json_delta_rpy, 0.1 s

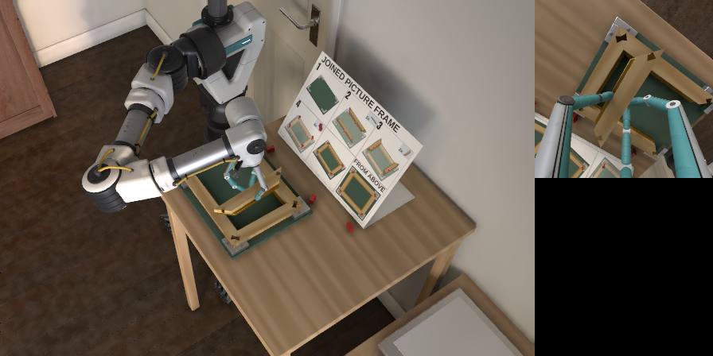R 382 -174 935, 5 1 -100, -100 0 -5, 27, tips 0 -28 199, 9 13 196, -10 13 196. Base. Camera 1176 -745 2322, -46 37 -81, 61 79 1

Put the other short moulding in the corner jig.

{"arm": {"position": {"x": -8.5, "y": 1.3, "z": 0.3}, "grip": 0.07}}
